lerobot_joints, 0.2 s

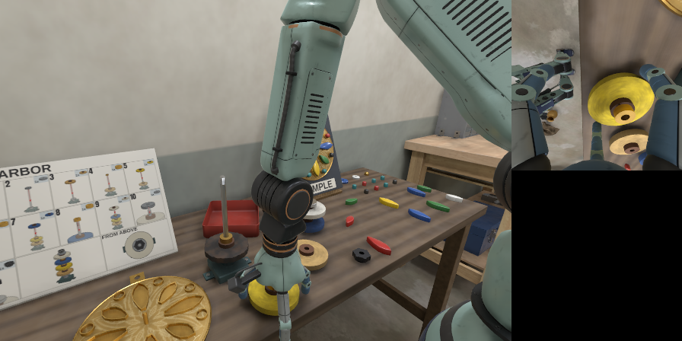R joints -40 29 137 -57 11 121, 243 206 23, 7 -3 -100, 90 -42 8, 135, tips 0 -75 147, 66 38 147, -66 38 146. Torso joints 263. Base. Camera -69 425 440, 82 -46 -33, -49 -87 -1
{"j1.pos": -39.5, "j2.pos": 28.7, "j3.pos": 136.7, "j4.pos": -57.5, "j5.pos": 11.1, "j6.pos": 120.8, "grip.pos": 95, "thumb_x.pos": 0.0, "thumb_y.pos": -75.1, "thumb_z.pos": 146.5, "index_x.pos": 65.6, "index_y.pos": 38.0, "index_z.pos": 146.6, "middle_x.pos": -65.6, "middle_y.pos": 38.3, "middle_z.pos": 146.4, "t1.pos": 263.3, "forward.pos": 0.0, "left.pos": 0.0, "turn_left.pos": 0.0}

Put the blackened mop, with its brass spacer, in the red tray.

{"j1.pos": -39.5, "j2.pos": 28.7, "j3.pos": 136.7, "j4.pos": -57.5, "j5.pos": 11.1, "j6.pos": 120.9, "grip.pos": 94, "thumb_x.pos": 0.0, "thumb_y.pos": -75.0, "thumb_z.pos": 146.6, "index_x.pos": 65.0, "index_y.pos": 37.3, "index_z.pos": 146.9, "middle_x.pos": -64.9, "middle_y.pos": 37.4, "middle_z.pos": 146.3, "t1.pos": 263.3, "forward.pos": -0.2, "left.pos": 0.0, "turn_left.pos": 0.0}
